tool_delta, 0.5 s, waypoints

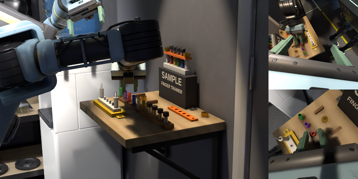R -24 383 1479, 1 79 61, 100 0 -2, 28. L -172 184 1582, 14 61 -78, -91 38 14, 110. Camera 443, -1 25 97, 100 2 0

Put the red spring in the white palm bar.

R488498523500500500500 L500500500
